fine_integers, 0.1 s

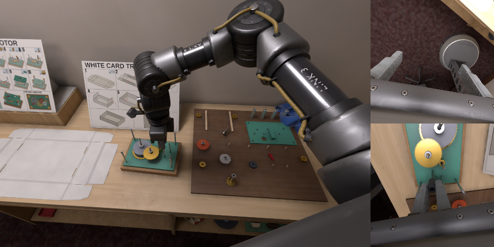R 503 -52 135, 0 0 -100, 96 -28 0, 14. L 295 459 312, 0 0 -100, 0 -100 0, 110. Base. Head -17 48. Camera 125 -22 652, 64 -19 -75, -29 -96 0
50325,-5249,13464,-25089,-18889,45,1440,29528,45878,31151,31411,6,-1,11000,0,0,0,-2945,8420

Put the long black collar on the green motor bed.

50328,-5304,13149,-25090,-18886,43,0,29529,45876,31153,31414,5,1,11000,-2,0,3,-2955,8423
